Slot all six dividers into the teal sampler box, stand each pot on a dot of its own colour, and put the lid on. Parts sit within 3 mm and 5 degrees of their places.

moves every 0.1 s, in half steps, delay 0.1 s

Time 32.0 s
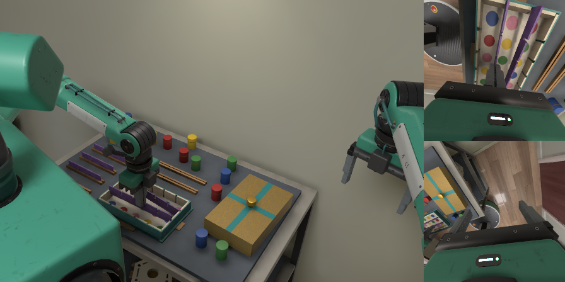C535 R590639407500600500572499430110e579606317 L462702458499600500553500585002e382626500

L497518499
L497510499
L497508499499500498516
hold
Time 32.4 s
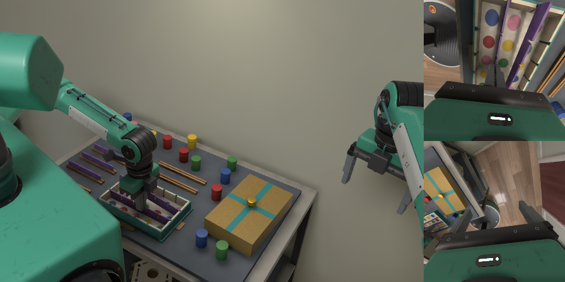C535 R590639407500600500572499430110e579606317 L462705458499600501553500585002e382628500

hold
hold
L499494498500500500500
L499476498501500502500
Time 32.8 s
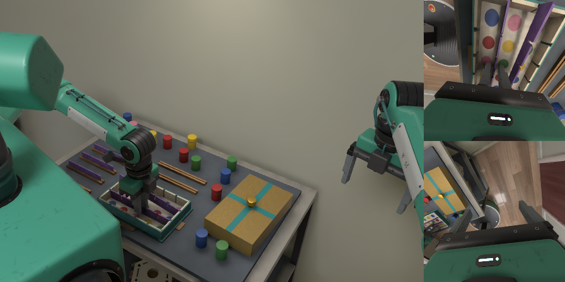C535 R590639407500600499572499430110e579606317 L462706458499600500553500585018e382629500

L500456500
L502446505504500505500
L504450514506500508500e517470503
L515464528507500510500e528474503
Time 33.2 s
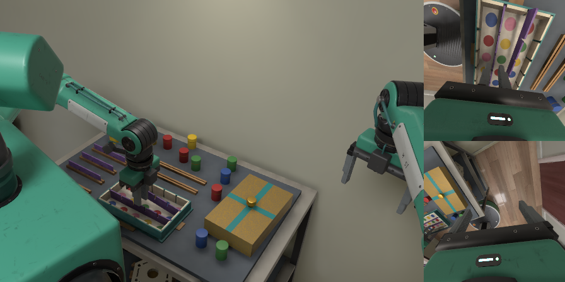C535 R590639407500600500572499430110e579605317 L463696460496600503553500585018e383624500

L523478540507500510500e536478501
Re501506506 L521496537506500508500e533492500
L515510528505500506500
L505528515
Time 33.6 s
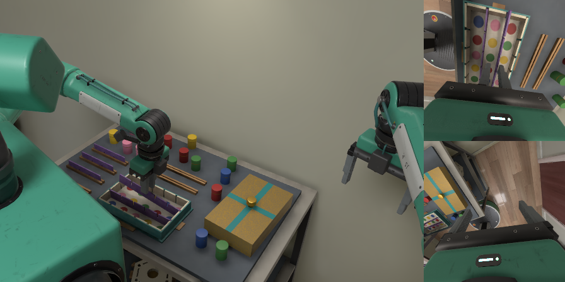C535 R590639407500600500572499430110e579606317 L467694466490599506553500585018e388621500

L494540507
L493534503
L494522501
L497510499
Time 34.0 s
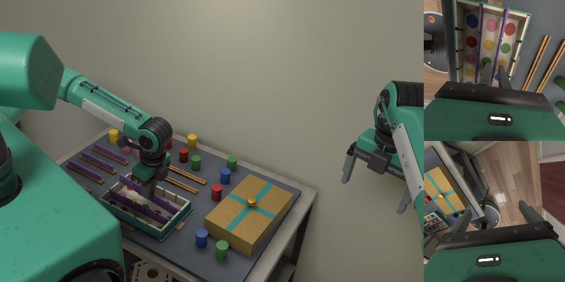C535 R590639407500600500572499430110e579606317 L467701468489599507553500585018e389624500

hold
hold
L497498499500500500482
hold
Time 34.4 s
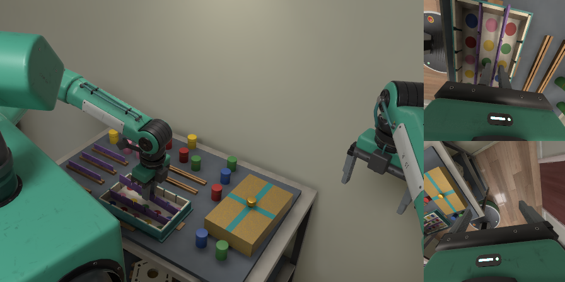C535 R590639407500600500572499430110e579606317 L466702468489599507553500585018e389625500

hold
hold
hold
L496498502
L495496502
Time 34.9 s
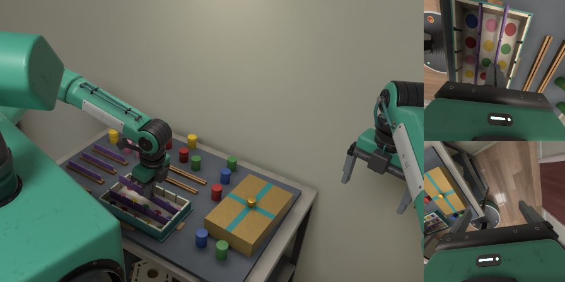C535 R590639407500600500572499430110e579606317 L466702468489599507553500585002e389625500

L491496504
L489496505
hold
hold
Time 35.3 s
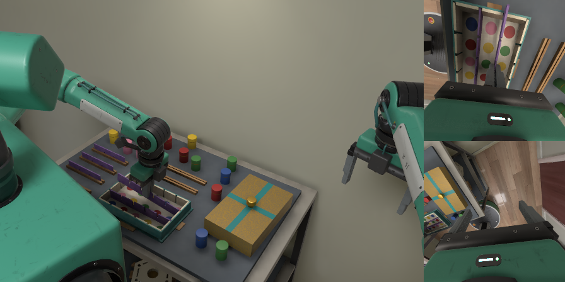C535 R590639407500600500572499430110e579606317 L465702469489599507553500585002e387625500

hold
hold
hold
L497490499498500495500
L497482499493500490500
